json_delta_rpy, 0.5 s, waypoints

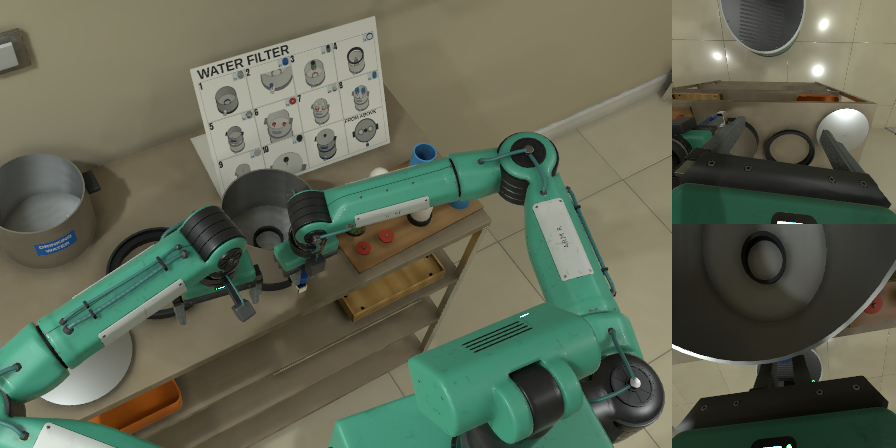R 538 36 97, 1 0 -100, 16 -99 0, 21. L 447 225 257, 0 0 -100, 0 100 0, 110. Base. Camera -99 349 1374, 48 -27 -84, -36 -93 10

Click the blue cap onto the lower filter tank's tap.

{"right": {"position": {"x": -2.5, "y": 0.3, "z": 1.1}, "rotation": {"roll": -0.1, "pitch": 0.2, "yaw": 0.0}, "grip": 0.01}, "left": {"position": {"x": 0.7, "y": 0.1, "z": -0.3}, "rotation": {"roll": 0.0, "pitch": 0.1, "yaw": 0.0}}}
